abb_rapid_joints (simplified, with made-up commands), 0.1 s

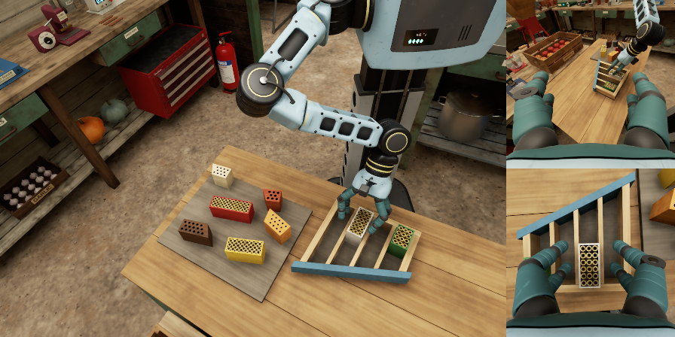R joints 76 44 -112 123 -143 86 35, 412 -189 105, 41 -27 -87, -55 -83 0, 60, tips 19 -38 131, 19 38 131, -19 38 131, -19 -38 131. L joints 34 37 -16 92 107 -82 24, 516 133 340, 8 -93 -36, -99 -4 -12, 112, tips 19 66 131, 19 -66 131, -19 -66 131, -19 66 131. Torso joints 771. Base. Camera 830 -352 824, -64 -11 -76, -3 99 -13
T_ROB_R: MoveAbsJ [75.9,44.2,-112.5,123.2,-142.8,85.5,35.1], v10, fine, tool0;
T_ROB_R: g_MoveTo 60.2;
T_ROB_R: Set_thumb [18.6,-38.4,131.3];
T_ROB_R: Set_index [18.6,38.0,131.2];
T_ROB_R: Set_middle [-18.6,37.5,131.0];
T_ROB_R: Set_ring [-18.6,-37.6,131.2];
T_ROB_L: MoveAbsJ [34.0,37.3,-16.2,92.3,106.9,-81.6,23.7], v10, fine, tool0;
T_ROB_L: g_MoveTo 111.7;
T_ROB_L: Set_thumb [18.6,66.1,131.0];
T_ROB_L: Set_index [18.6,-66.2,131.0];
T_ROB_L: Set_middle [-18.6,-66.2,131.0];
T_ROB_L: Set_ring [-18.6,66.2,131.0];
Set_torso [770.9];
Set_base [0.0,0.0,0.0];

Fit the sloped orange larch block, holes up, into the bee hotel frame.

T_ROB_R: MoveAbsJ [78.6,48.5,-109.0,124.3,-134.1,87.9,38.8], v200, fine, tool0;
T_ROB_R: g_MoveTo 61.9;
T_ROB_R: Set_thumb [18.6,-38.6,131.3];
T_ROB_R: Set_index [18.6,38.8,131.1];
T_ROB_R: Set_middle [-18.6,38.6,131.0];
T_ROB_R: Set_ring [-18.6,-38.7,131.2];
T_ROB_L: MoveAbsJ [34.1,37.3,-16.2,92.3,106.9,-81.6,23.8], v10, fine, tool0;
